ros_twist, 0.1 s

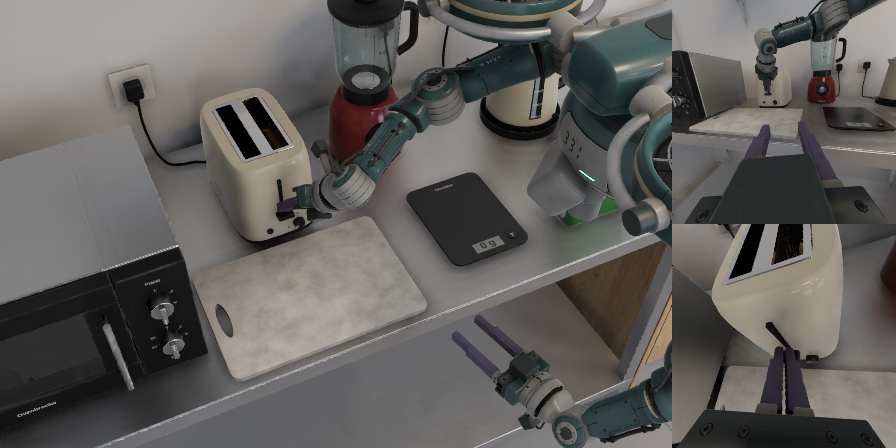R 515 -325 109, 32 -66 -68, -91 -3 -41, 3. L 336 58 88, 24 -97 0, -97 -24 4, 40. Camera 828 695 1185, -26 -63 -73, -91 40 -3

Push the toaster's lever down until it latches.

right_twist: {linear: {x: -0.002, y: 0.036, z: 0.034}, angular: {x: 0.00, y: 0.00, z: 0.00}}
right_gripper: {position: 0.006}
left_twist: {linear: {x: 0.000, y: 0.000, z: 0.000}, angular: {x: 0.00, y: 0.00, z: 0.00}}
left_gripper: {position: 0.040}
